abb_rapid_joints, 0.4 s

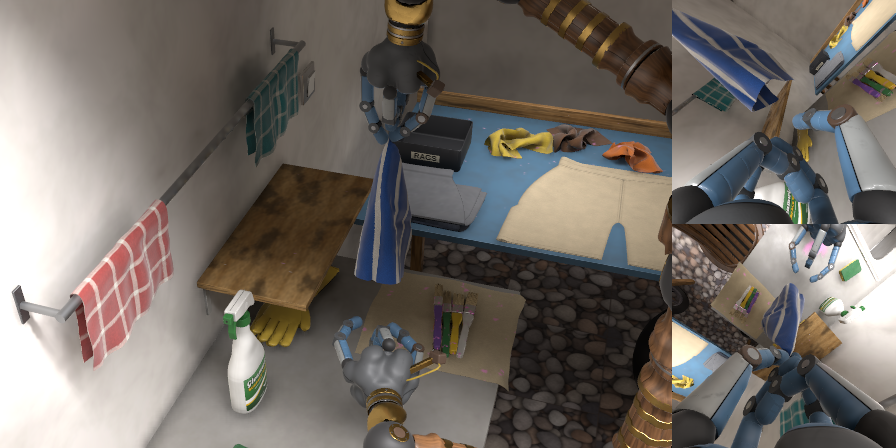R joints 30 108 -70 103 108 -103 79, 601 -29 1471, 8 1 -100, 100 0 8, 0, tips 0 -3 174, -25 0 111, 8 13 180, 18 0 144. L joints 74 -3 -52 115 87 -93 10, 581 123 1150, 35 -94 -3, -91 -33 -23, 45, tips 0 30 175, -27 0 110, 0 -35 179, 12 0 139. Torso joints 505. Base. Camera 279 1205 2206, 27 -76 -59, -95 -32 -1
T_ROB_R: MoveAbsJ [29.7,108.4,-69.8,103.4,108.3,-102.9,78.9], vmax, fine, tool0;
T_ROB_R: g_MoveTo 0.0;
T_ROB_R: Set_thumb [0.0,-3.2,173.6];
T_ROB_R: Set_index [-25.2,0.0,111.0];
T_ROB_R: Set_middle [8.1,12.5,180.3];
T_ROB_R: Set_ring [17.7,0.1,144.2];
T_ROB_L: MoveAbsJ [74.0,-2.9,-52.2,115.2,86.9,-92.8,10.0], vmax, fine, tool0;
T_ROB_L: g_MoveTo 45.3;
T_ROB_L: Set_thumb [0.0,30.3,175.3];
T_ROB_L: Set_index [-27.0,-0.1,109.9];
T_ROB_L: Set_middle [0.0,-34.6,178.6];
T_ROB_L: Set_ring [12.4,0.2,139.4];
Set_torso [505.3];
Set_base [0.0,0.0,0.0];

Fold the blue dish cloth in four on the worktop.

T_ROB_R: MoveAbsJ [29.7,108.4,-69.8,103.4,108.2,-102.8,78.9], vmax, fine, tool0;
T_ROB_R: Set_thumb [0.0,-1.7,172.6];
T_ROB_R: Set_index [-26.1,0.0,114.3];
T_ROB_R: Set_middle [6.9,8.6,178.4];
T_ROB_R: Set_ring [25.7,0.1,133.9];
T_ROB_L: MoveAbsJ [75.3,-15.5,-46.9,118.2,84.0,-90.9,-2.0], vmax, fine, tool0;
T_ROB_L: g_MoveTo 45.2;
T_ROB_L: Set_thumb [0.0,30.4,175.3];
T_ROB_L: Set_index [-26.2,-0.2,114.3];
T_ROB_L: Set_middle [0.0,-34.4,178.2];
T_ROB_L: Set_ring [17.8,0.2,128.9];
Set_base [0.1,0.2,0.0];
